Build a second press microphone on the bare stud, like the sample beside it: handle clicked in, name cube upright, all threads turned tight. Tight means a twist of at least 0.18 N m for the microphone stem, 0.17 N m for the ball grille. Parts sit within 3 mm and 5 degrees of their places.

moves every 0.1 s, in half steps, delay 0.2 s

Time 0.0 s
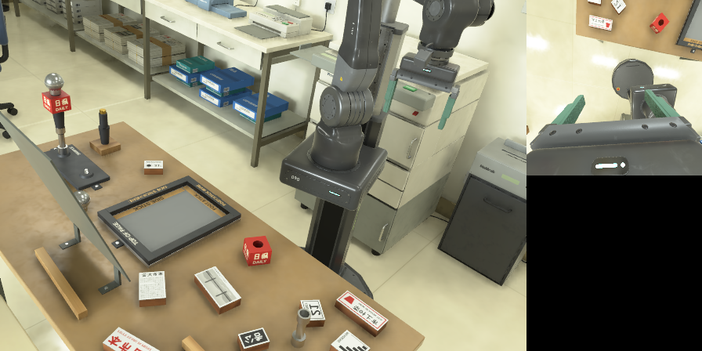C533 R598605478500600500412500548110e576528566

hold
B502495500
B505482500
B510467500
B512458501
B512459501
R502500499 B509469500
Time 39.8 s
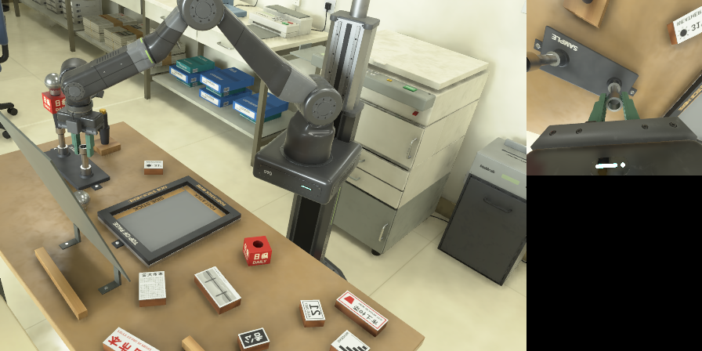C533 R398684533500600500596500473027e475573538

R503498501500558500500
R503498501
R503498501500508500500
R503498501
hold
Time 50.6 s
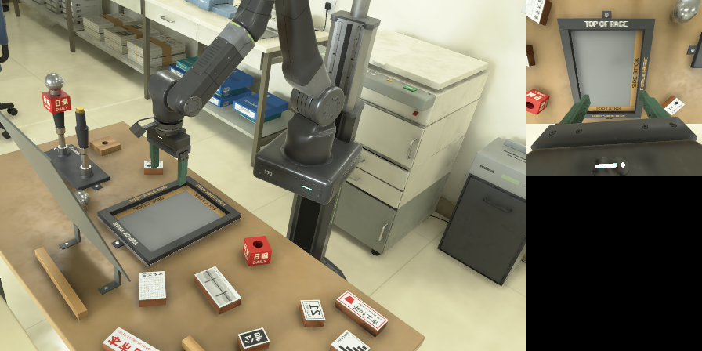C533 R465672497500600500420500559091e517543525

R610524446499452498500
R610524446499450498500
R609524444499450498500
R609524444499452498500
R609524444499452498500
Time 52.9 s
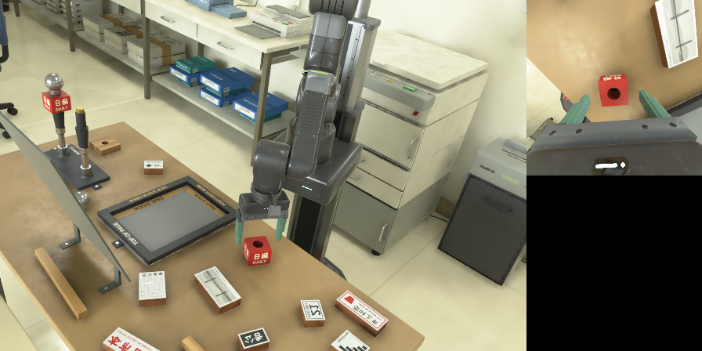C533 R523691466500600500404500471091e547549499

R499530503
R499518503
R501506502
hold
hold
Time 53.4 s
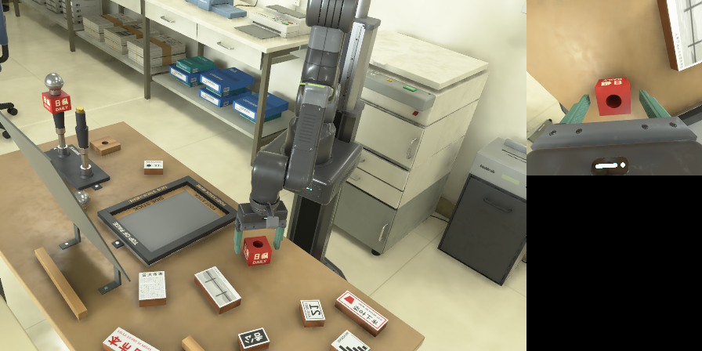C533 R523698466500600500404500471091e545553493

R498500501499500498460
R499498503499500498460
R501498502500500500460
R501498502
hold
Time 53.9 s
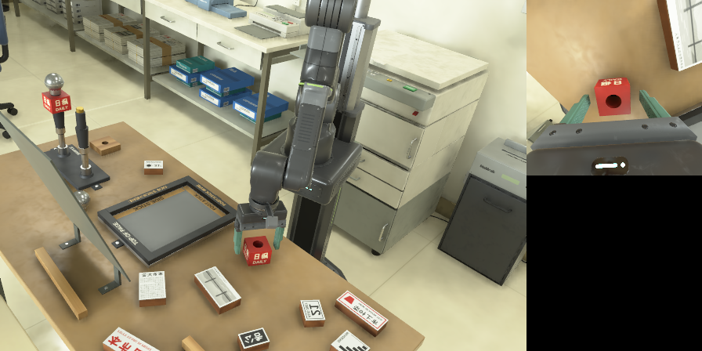C533 R523698466500600500404500471091e545554493

hold
hold
R501500502500500500460
R501500502500500500460
R501500502500500500490
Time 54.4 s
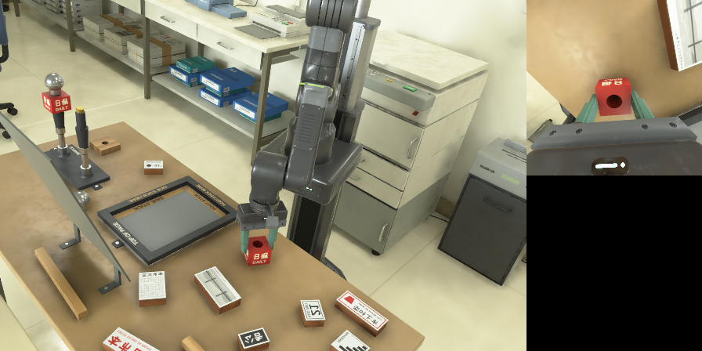C533 R523698466500600500404500471055e545554493

R499496503498500501490
R499482503498500501490
R494462506500502500500
R471438517500508500500
R442424532500514500500
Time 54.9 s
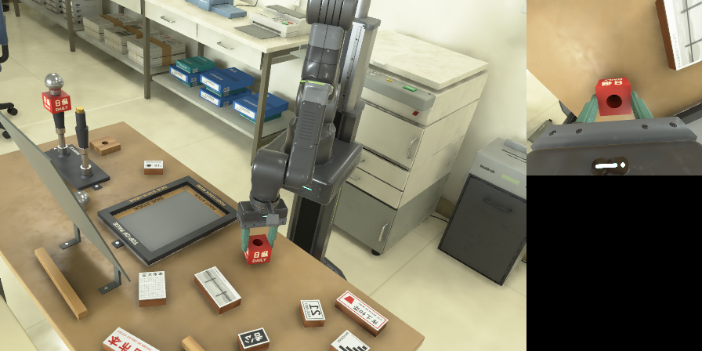C533 R523696466500600500404500471055e545553494

R417430545500518500500
R401442552500522500500
R396448555500526500500
R394450556501526502500
R394450556501526502500
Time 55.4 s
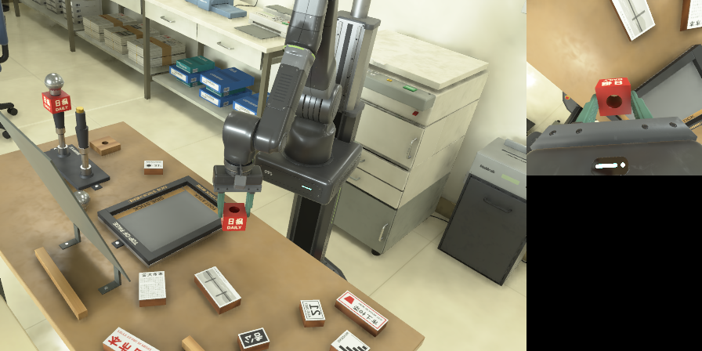C533 R504679476501600499401500487055e539542511

R394450556503526501500
R395448558503524501500
R394448556501524502500
R394450556501526502500
R394450556501526502500
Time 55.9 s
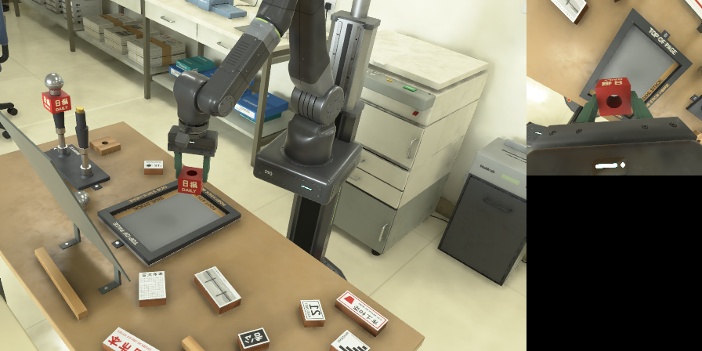C533 R479666490501600500400501508055e529538526

R394450556500526500500
R394448556500526500500
R394448556501526502500
R396450555501524502500
R398450556501524502500
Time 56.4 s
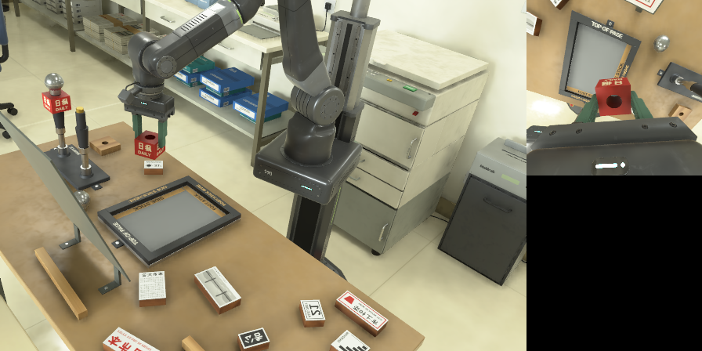C533 R447652507501600499406501534055e519539534

R398450556501526502500
R398448556500526500500
R396448555500524500500
R396450555501524502500
R402456554501524502500
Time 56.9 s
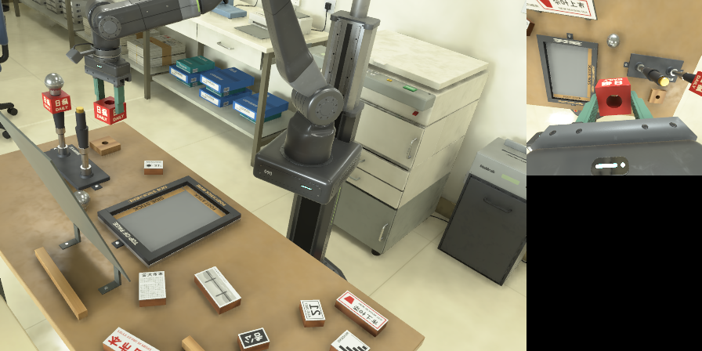C533 R419638522501600499416501555055e505545539

R423488543500522500500
R447524529500516500500
R476534514501510502500
R493524504
R503510501
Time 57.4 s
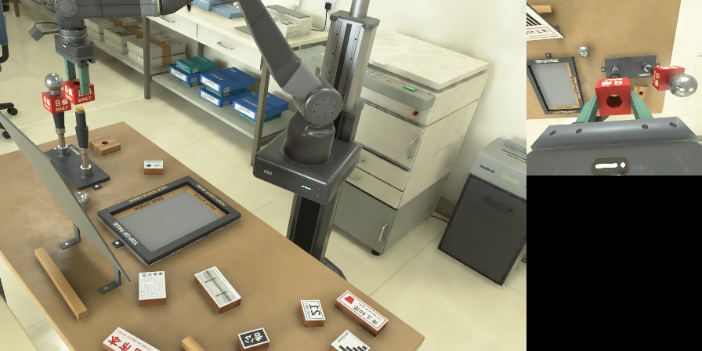C533 R398634533501600499427501569055e488556542

hold
hold
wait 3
R506496499
hold
hold
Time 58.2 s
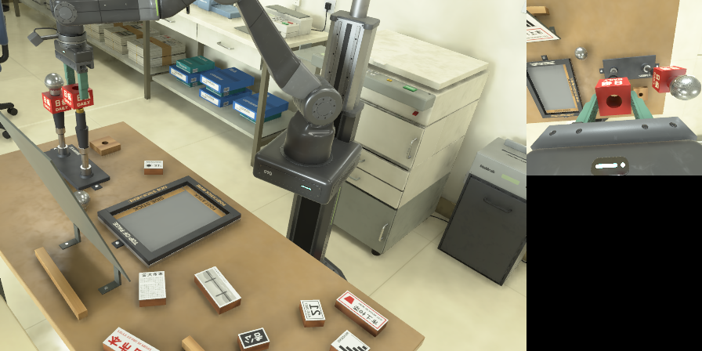C533 R397638533500600500428500570055e487557542

hold
R503506501
R503512501
R503518501
R503522501
R503524501
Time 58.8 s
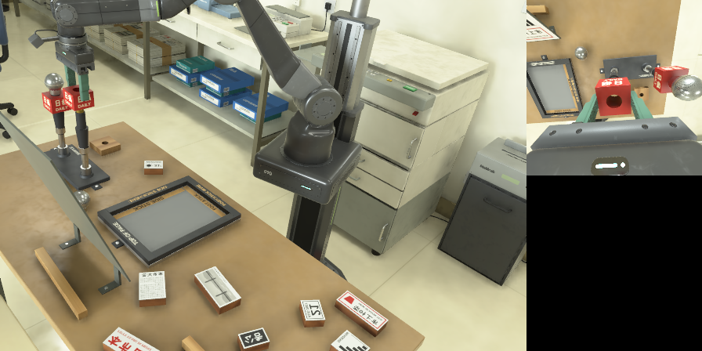C533 R398639533500600500428500570055e487557542

R503526501
R503536501
R504546500
R503546501
R503536501
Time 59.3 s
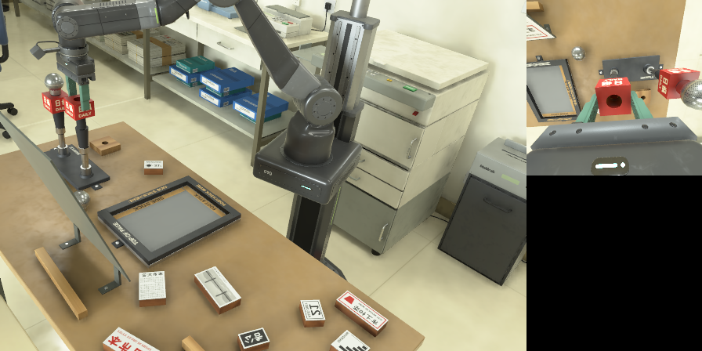C533 R398647533500600500428500570055e485559541

R504522502
R503512501
hold
hold
R503502501500500500517
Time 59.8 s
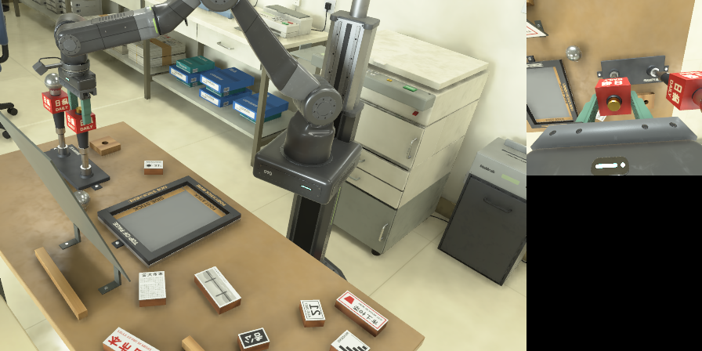C533 R398656533500600500428500570055e483561541

hold
hold
hold
hold
hold
R503488501
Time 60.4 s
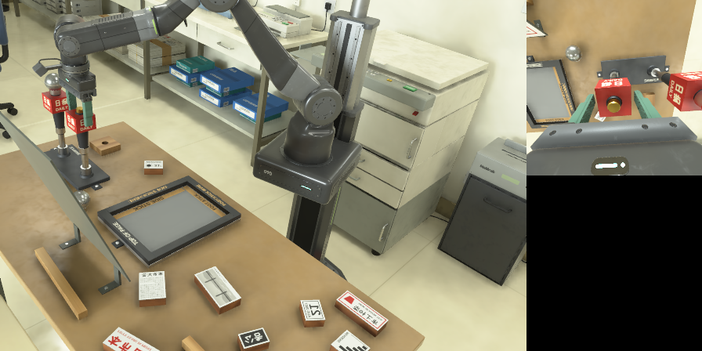C533 R398656533500600500428500570072e483562541

R503472501
R503444498
R505414492500498500500
R512420465500492500510
R520460425500480500500
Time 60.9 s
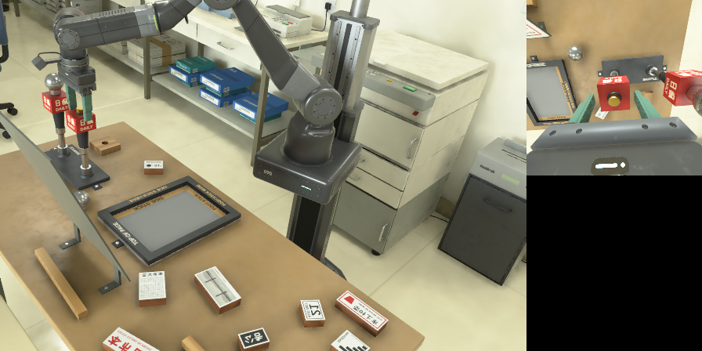C533 R398650533500600500428500570072e485560541

R525508397500472500500
R525538394500470500500
R523560410500472500500
R519572423498472501500
R517580439498472501500
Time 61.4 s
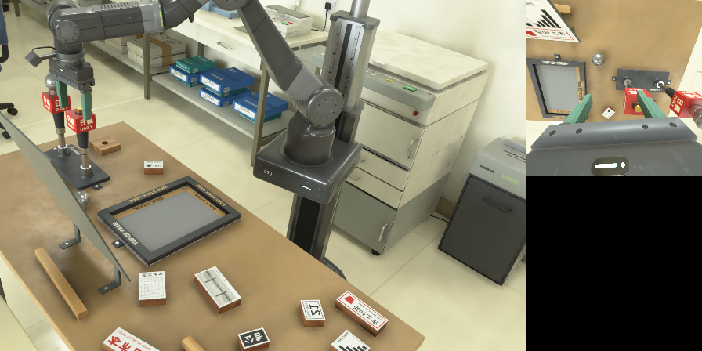C533 R402644513500600500417500556082e489559532

R515586454500474500500
R509590469500476500500
R505590481498478501500
R506586490498480501500
R505582497498484501500
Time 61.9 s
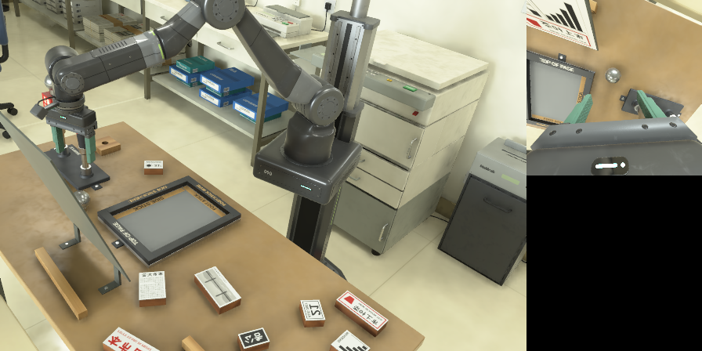C533 R405666498501600500406500533082e485568522

R503566501500488500500
R503546501500492500500
R503524501498494501500
hold
hold
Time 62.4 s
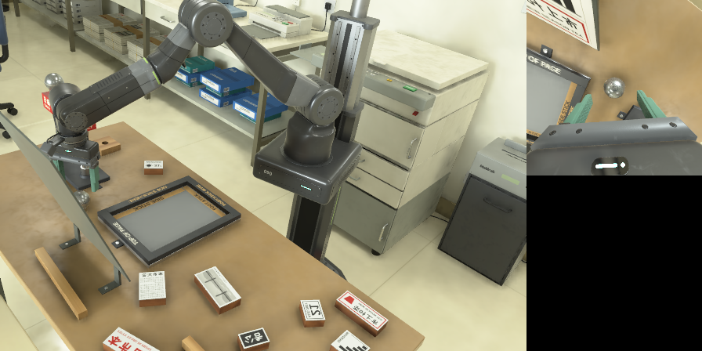C533 R406686496501600500402501520082e480576519

hold
hold
R503510501
R503524501
R503542501
R500550500501500502500
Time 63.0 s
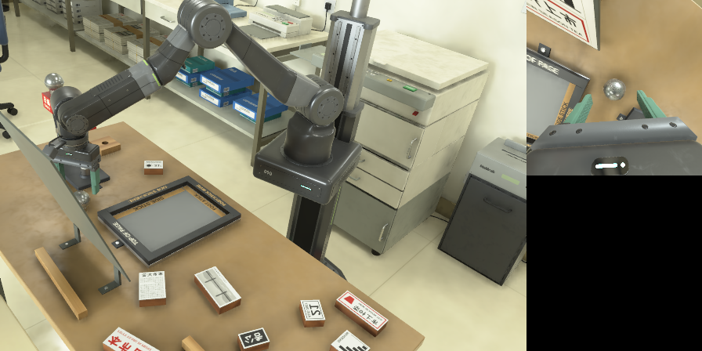C533 R406688496500600499402500519082e479577519

R501544502
R503530501
R503512501500500500500
R503502501
hold
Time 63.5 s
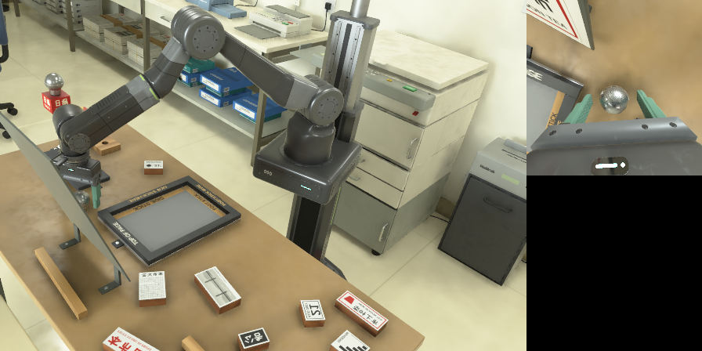C533 R405699496500600500402500519082e476583517

hold
R503498501500500500460
R503498501500500500460
R503498501500500500460
hold
R501498502500500500460
R501498502500500500460
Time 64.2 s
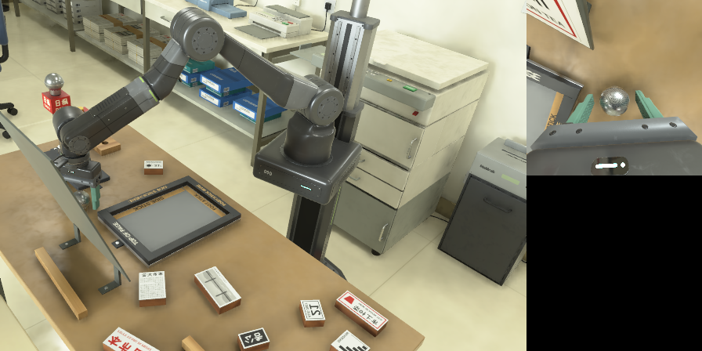C533 R406700496500600500402500519065e476584517

R503498501500500500490
R503498501500500500490
R503488501500500500490
R502472499
R502442499
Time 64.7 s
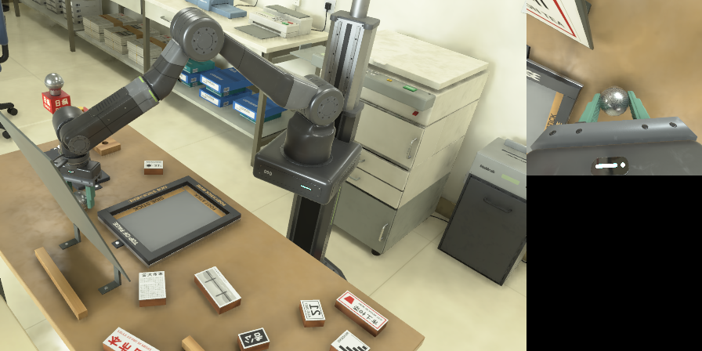C533 R406700496501600500402501519048e476584517

R503410501
R501384506500494500500
R500374512500486500500
R497374523500472500500
R494378536500452500500
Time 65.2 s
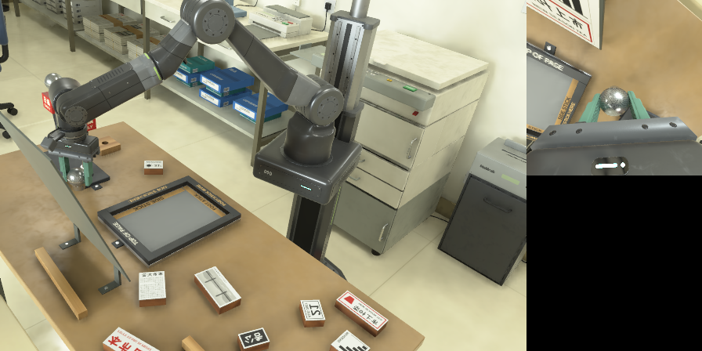C533 R405679497500600500401500516048e481574520

R491384552500432500500
R488392565500414500500
R486404574500402500500
R486418578500396500500
R484430579501392502500
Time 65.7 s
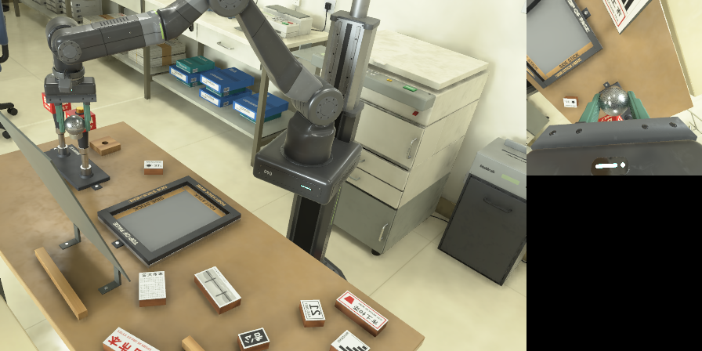C533 R403648510500600500409500458048e488561529

R485440581501392502500
R486466571500400500500
R491504555500412500500
R494528534500436500500
R500526516500468500500
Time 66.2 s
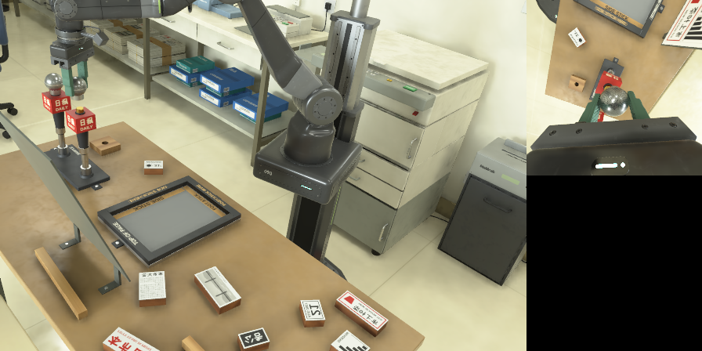C533 R398634530500600500481500402048e489556540

R503516505501490502500
R503506501501498502500
hold
hold
R503506501
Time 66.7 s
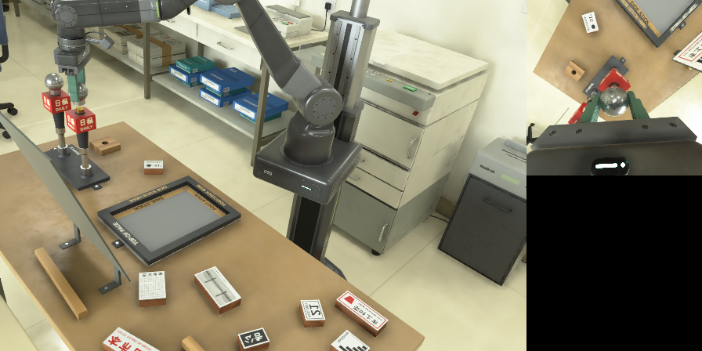C533 R398640533500600500504500400048e487557542

R503514501
R503520501
R503520501
R503516501
R503510501500508500500
R503504501500548500500
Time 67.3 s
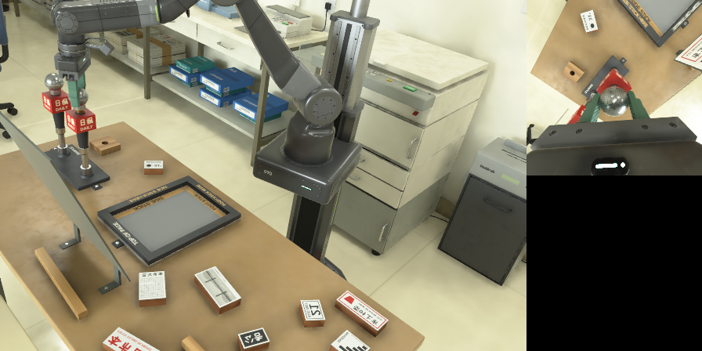C533 R398644533500600500503500400048e486558541

R503502501500594500500
R503502501500616500500
R503502501500622500500
R503502501500622500500
R503502501500622500500
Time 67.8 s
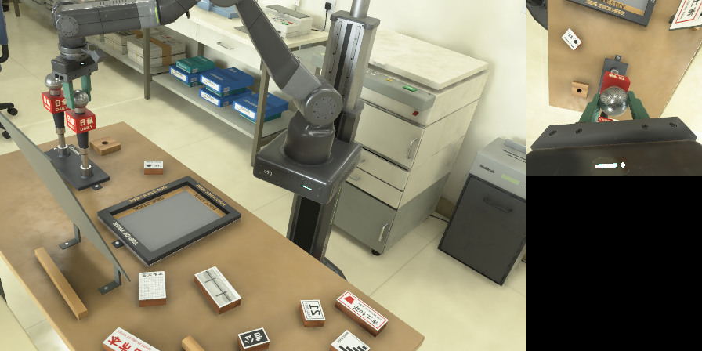C533 R398645533500600500449500414048e486559541

R503502501500622500500
R503502501500622500500
R503502501500622500500
R503502501500622500500
R503502501500622500500
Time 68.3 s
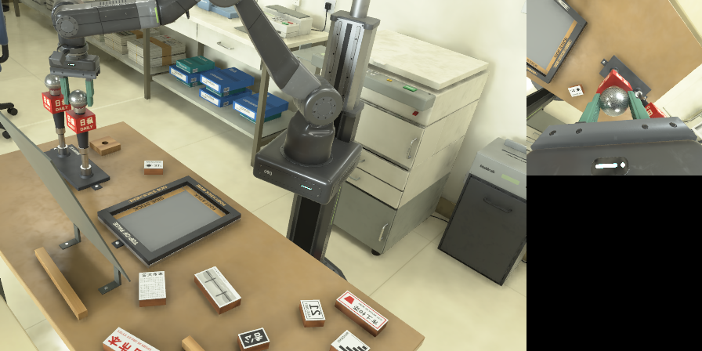C533 R398645533500600500400500508048e486559541

R503502501500622500500
R503502501500622500500
R503502501500622500500
R503502501500622500500
R503502501500622500500
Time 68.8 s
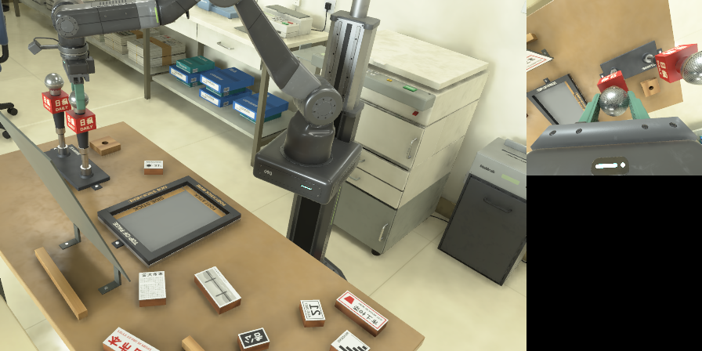C533 R398645533500600500464500593048e486559541

R503502501500622500500
R503502501500622500500
R503502501500622500500
R503502501500622500500
R503502501500622500500
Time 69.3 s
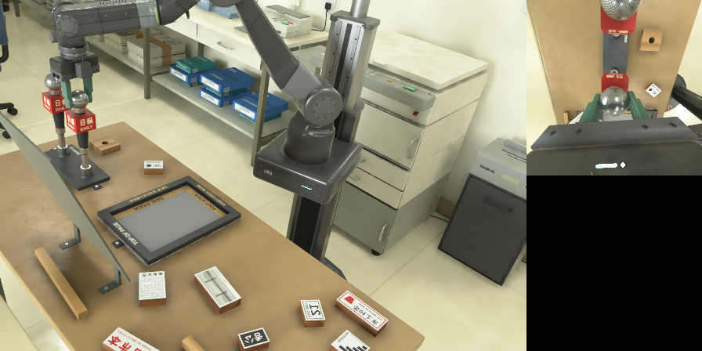C533 R398645533500600500568500573048e486559541

R503502501500622500500
R503502501500622500500
R503502501500622500500
R503502501500622500500
R503502501500612500500
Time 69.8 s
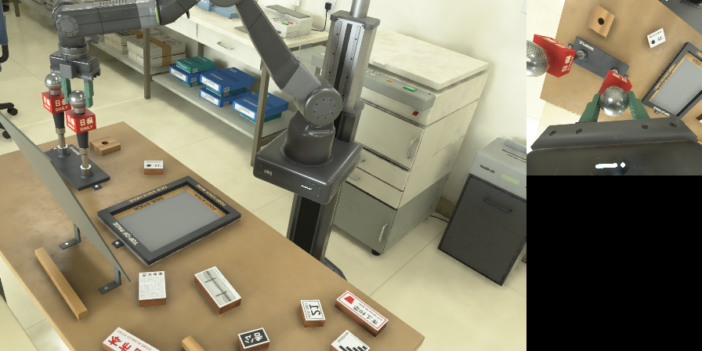C533 R398645533500600500596500471048e486559541

R503502501500572500500
R503502501500528500500
hold
hold
R503502501500500500513
